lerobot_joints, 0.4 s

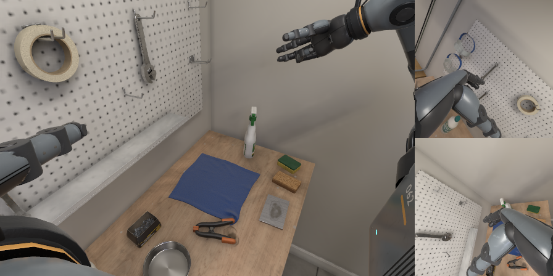R joints -26 83 80 128 -92 90 -39, 403 -328 1509, 85 45 -29, 24 -81 -54, 96, tips 17 -13 122, 29 106 123, 6 107 125, -13 40 67. L joints 9 86 40 126 -104 70 -58, 486 237 1542, 70 -67 -25, -66 -74 13, 96, tips 17 13 122, 29 -106 124, 6 -107 125, -18 -107 121. Torso joints 842. Camera 272 264 1655, 42 -69 -59, -86 -51 -2
{"right_j1.pos": -26.5, "right_j2.pos": 83.2, "right_j3.pos": 80.1, "right_j4.pos": 127.8, "right_j5.pos": -91.6, "right_j6.pos": 89.8, "right_j7.pos": -38.6, "right_grip.pos": 100, "right_thumb_x.pos": 16.8, "right_thumb_y.pos": -13.0, "right_thumb_z.pos": 121.8, "right_index_x.pos": 29.1, "right_index_y.pos": 106.0, "right_index_z.pos": 123.5, "right_middle_x.pos": 5.6, "right_middle_y.pos": 107.0, "right_middle_z.pos": 124.6, "right_ring_x.pos": -13.1, "right_ring_y.pos": 40.1, "right_ring_z.pos": 66.8, "left_j1.pos": 9.3, "left_j2.pos": 85.9, "left_j3.pos": 40.3, "left_j4.pos": 125.9, "left_j5.pos": -104.4, "left_j6.pos": 69.9, "left_j7.pos": -58.4, "left_grip.pos": 100, "left_thumb_x.pos": 16.8, "left_thumb_y.pos": 12.6, "left_thumb_z.pos": 122.0, "left_index_x.pos": 29.1, "left_index_y.pos": -105.9, "left_index_z.pos": 123.5, "left_middle_x.pos": 5.6, "left_middle_y.pos": -106.9, "left_middle_z.pos": 124.6, "left_ring_x.pos": -18.0, "left_ring_y.pos": -107.0, "left_ring_z.pos": 121.0, "t1.pos": 842.1}

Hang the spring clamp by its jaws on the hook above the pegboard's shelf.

{"right_j1.pos": -18.2, "right_j2.pos": 80.0, "right_j3.pos": 60.9, "right_j4.pos": 122.6, "right_j5.pos": -87.5, "right_j6.pos": 84.6, "right_j7.pos": -24.1, "right_grip.pos": 100, "right_thumb_x.pos": 16.8, "right_thumb_y.pos": -12.7, "right_thumb_z.pos": 121.9, "right_index_x.pos": 29.1, "right_index_y.pos": 105.9, "right_index_z.pos": 123.5, "right_middle_x.pos": 5.6, "right_middle_y.pos": 107.0, "right_middle_z.pos": 124.6, "right_ring_x.pos": -12.9, "right_ring_y.pos": 40.1, "right_ring_z.pos": 66.7, "left_j1.pos": 9.6, "left_j2.pos": 86.4, "left_j3.pos": 40.2, "left_j4.pos": 125.6, "left_j5.pos": -104.1, "left_j6.pos": 69.9, "left_j7.pos": -58.4, "left_grip.pos": 100, "left_thumb_x.pos": 16.8, "left_thumb_y.pos": 12.6, "left_thumb_z.pos": 122.0, "left_index_x.pos": 29.1, "left_index_y.pos": -105.9, "left_index_z.pos": 123.5, "left_middle_x.pos": 5.6, "left_middle_y.pos": -106.9, "left_middle_z.pos": 124.6, "left_ring_x.pos": -18.0, "left_ring_y.pos": -107.0, "left_ring_z.pos": 121.0, "t1.pos": 839.5}
